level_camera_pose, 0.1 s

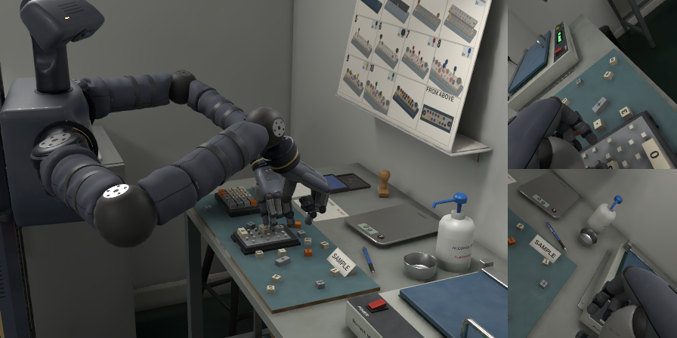R 94 571 1194, -8 100 -3, 90 9 43, 12, tips 15 28 124, 15 66 126, 6 43 74, -10 40 66, -21 39 60. L 42 730 1506, 5 99 -11, -39 12 91, 14, tips 15 -27 124, 15 -67 125, 7 -44 74, -9 -41 66, -21 -39 59. Base. Camera 793, 0 36 93, 100 -1 0
R523643549492600497590509543012t500500500i500500500m500500500r500500500l500500500 L511682626505599489461512591014t500500500i500500500m500500500r500500500l500500500 B500500500

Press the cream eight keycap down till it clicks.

R523643548492600497590509543011 L511684626506599488461514591014t500499500
